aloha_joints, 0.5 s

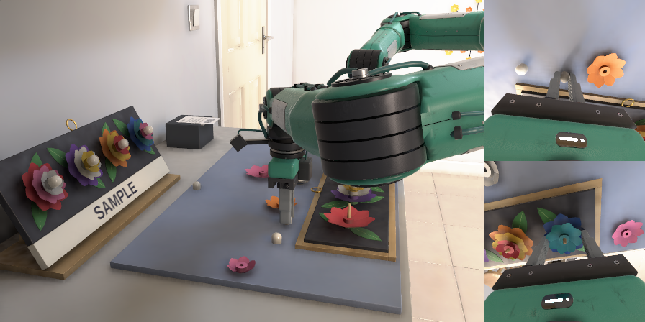R joints 86 47 -98 128 -99 83 -98, 433 -171 65, 0 0 -100, 0 -100 0, 63. L joints 82 37 -95 105 81 -82 69, 549 142 30, -1 1 -100, 0 -100 -1, 16. Torso joints 586. Base. Camera 390 943 418, 28 -90 -33, -96 -29 -2
[1.425, 0.646, -1.664, 1.834, 1.411, -1.438, 1.204, 0.15, 1.497, 0.827, -1.709, 2.234, -1.730, 1.448, -1.718, 0.57, 0.586, 0.000, 0.000, 0.000]

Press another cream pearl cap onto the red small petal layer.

[1.424, 0.646, -1.664, 1.834, 1.411, -1.438, 1.203, 0.00, 1.493, 0.826, -1.711, 2.229, -1.735, 1.444, -1.722, 0.71, 0.586, 0.000, 0.000, 0.000]
